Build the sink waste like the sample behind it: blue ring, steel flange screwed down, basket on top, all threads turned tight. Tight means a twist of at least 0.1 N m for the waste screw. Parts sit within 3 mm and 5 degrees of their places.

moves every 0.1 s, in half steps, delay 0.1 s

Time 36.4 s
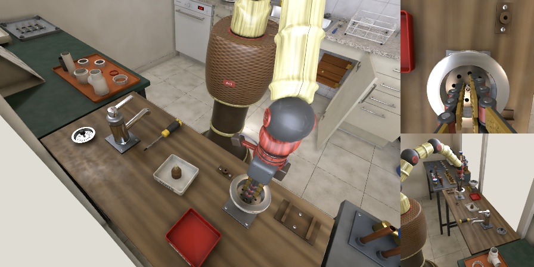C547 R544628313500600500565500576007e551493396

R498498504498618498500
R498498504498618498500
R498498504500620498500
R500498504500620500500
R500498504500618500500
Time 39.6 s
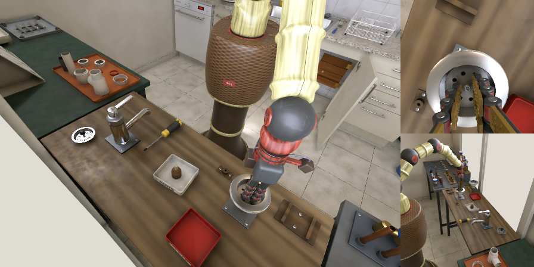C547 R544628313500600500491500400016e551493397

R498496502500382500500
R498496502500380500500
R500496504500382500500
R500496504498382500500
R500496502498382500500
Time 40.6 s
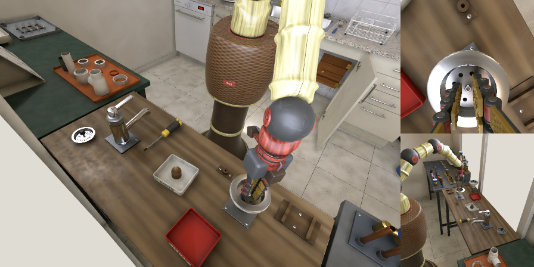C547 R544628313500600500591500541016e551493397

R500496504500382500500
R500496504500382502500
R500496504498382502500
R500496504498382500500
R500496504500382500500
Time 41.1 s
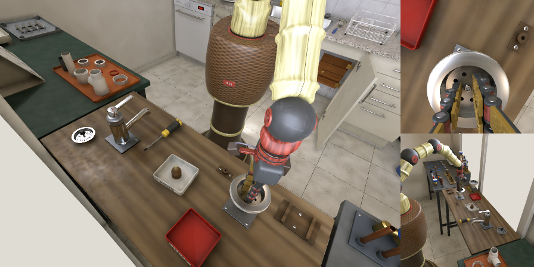C547 R545628313500600500510500600016e551493397

R500496502500382500500
R500496502500382502500
R500498504500382502500
R502498504500388500500
R502498504500428500500
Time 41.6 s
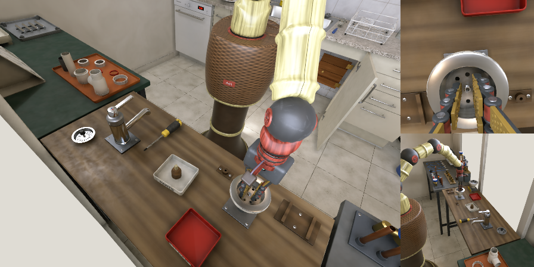C547 R545628313500600500419500559016e551493397

R500498504498470500500
Re499506484
R498496504500500500484
hold
hold
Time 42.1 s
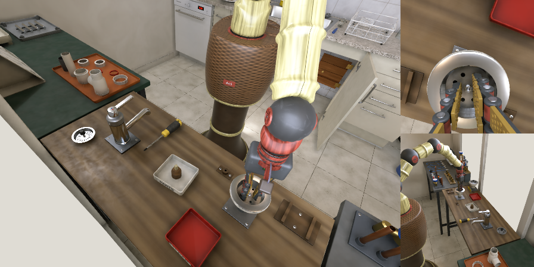C547 R545628313500600500404500529016e551493396

hold
hold
hold
hold
hold
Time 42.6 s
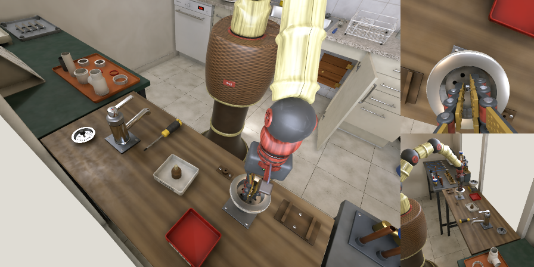C547 R545628313500600500404500530008e551493396

R500496502500508500500
R498496502500546500500
R498496502500588498500
R498496502498614498500
R498496502498618500500
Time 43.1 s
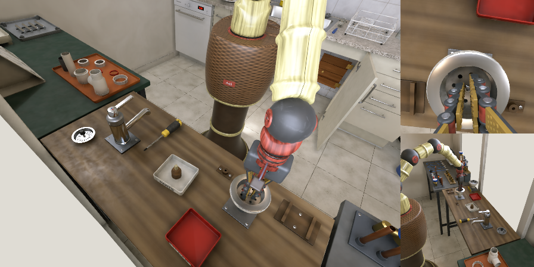C547 R545628313500600500418500557007e551493396

R498496502500618500500
R498496502500618498500
R498496502500618498500
R498496504500618500500
R498496504500618500500
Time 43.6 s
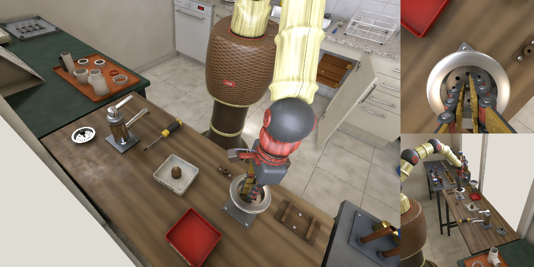C547 R545629313500600500508500600007e551493396

R498496504500620498500
R498496504498620498500
R498496504498618500500
R498496504498618500500
R498496504500618498500
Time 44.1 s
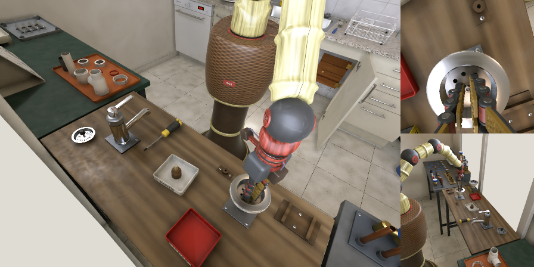C547 R544629313500600500590500543007e551493396

R498496504498620498500
R500496504498620500500
R500496504500620500500
R500496504500618500500
R500496504498618500500
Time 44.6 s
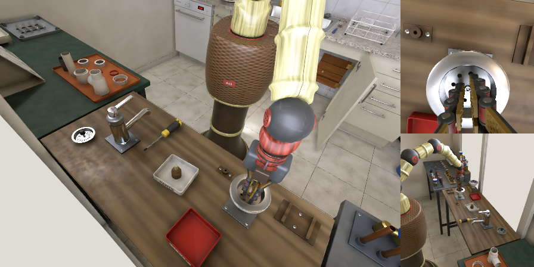C547 R544629313500600501583501444007e551493396

R500496504498618500500
R500496504498620500500
R500496504498620500500
R500496504500620498500
R500496502500618498500
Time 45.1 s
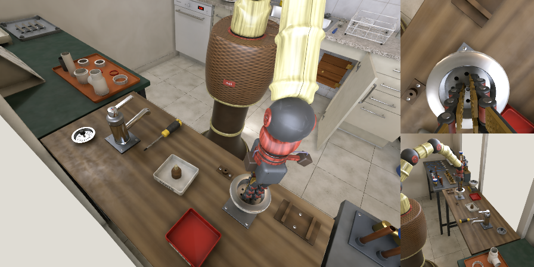C547 R545629313500600500493500400007e551493396

R500498502500618500500
R500496502498620500510
R500496502498620500508
R500494502498612500500
R500494502500572500500
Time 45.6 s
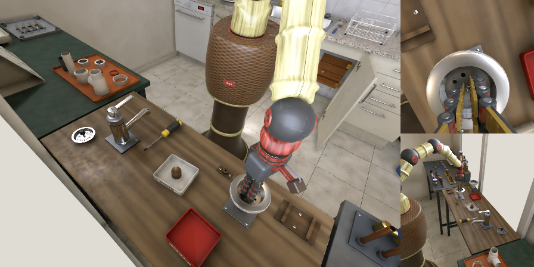C547 R545629313500600500410500456007e551493396

hold
hold
R500496504498500500500
Re499508486
hold
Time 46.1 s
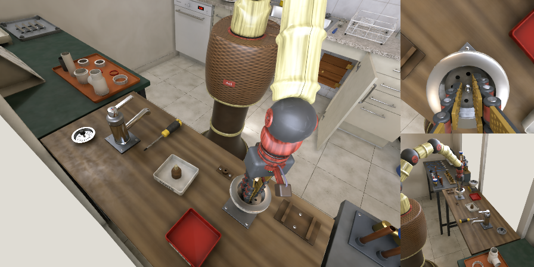C547 R545628313500600500401500486015e551493396

hold
hold
R498496502500454500500
R496494504500408500500
R496494504500384500500
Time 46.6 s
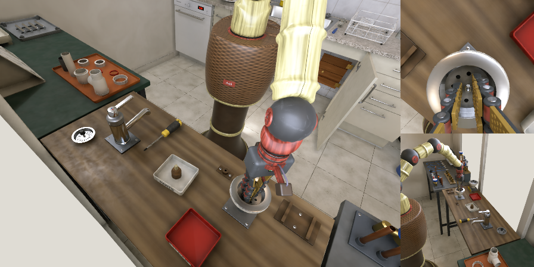C547 R545628313500600500403500476015e551493396

R498494504500382500500
R500496504500382500500
R500496502498382500500
R498496502498382500500
R498496504500380502500
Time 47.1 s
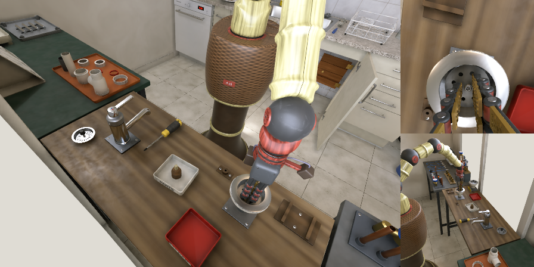C547 R545628313500600500471500404015e551492396

R498496504500380502500
R500496502500382500500
R498496502500382500500
R498496504500382502500
R498496504500382502500
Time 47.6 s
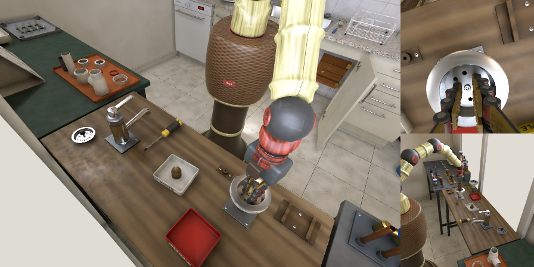C547 R544628313500600500568500427015e551493396

R500496502500382500500
R500498502500382500500
R498496502500382500500
R500496504500382502500
R500496504500382502500
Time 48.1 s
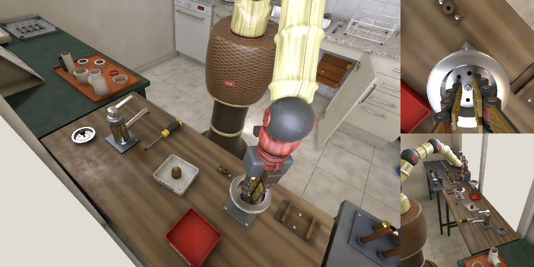C547 R544628313500600500598500522015e551493396

R502496504500382500500
R500496502500382500500
R498496502500382500500
R500496502498382500500
R500496504498382500500
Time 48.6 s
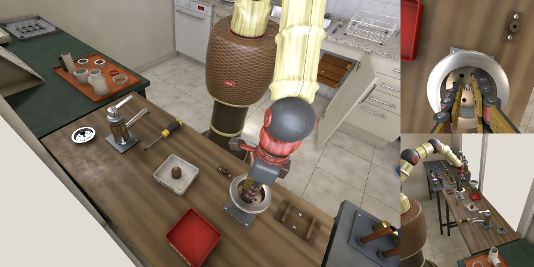C547 R544628313500600500530500595015e551493396

R500496504500382502500
R500496504500380502500
R502498502500380500500
R500498504500382500500
R500500504500390500500
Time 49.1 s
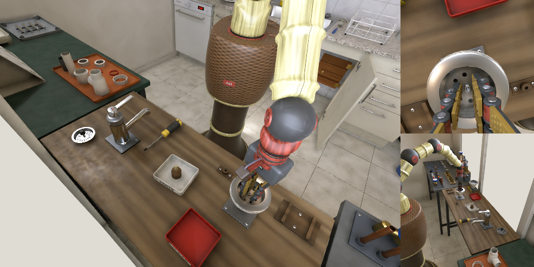C547 R545628313500600500432500574015e551493396

R500498504498428500500
Re501510486
hold
R498498502500500500485
hold
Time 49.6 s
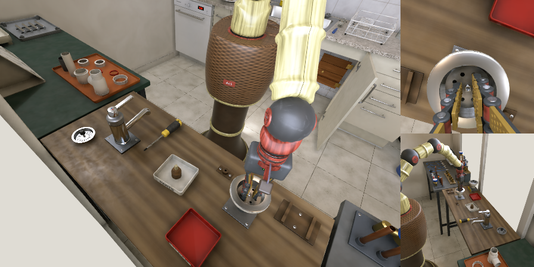C547 R545628313500600500405500530015e551493396

hold
hold
hold
hold
hold
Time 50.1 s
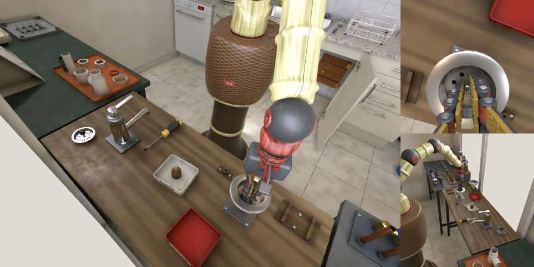C547 R545628313500600500404500529008e551493396

hold
R500496504500508500500
R498496502500546500500
R498496502500588500500
R498496502498614500500
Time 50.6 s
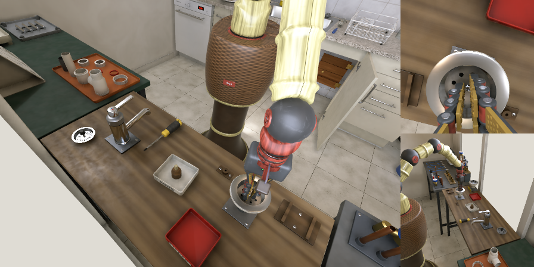C547 R545629313500600500409500541007e551493396

R498496502498618500500
R498496502498618500500
R498496502500618498500
R498496502500620498500
R498496504498620500500
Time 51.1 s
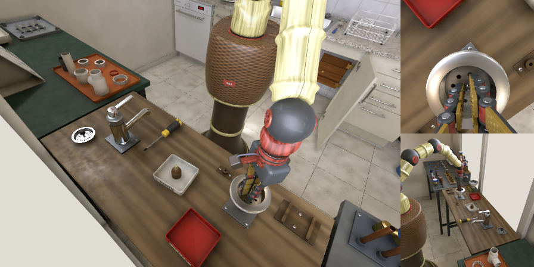C547 R545629313500600500487500599007e551493396

R498496504498618500500
R498496504500618500500
R498496504500618498500
R498496504498620500500
R498496504498620500500
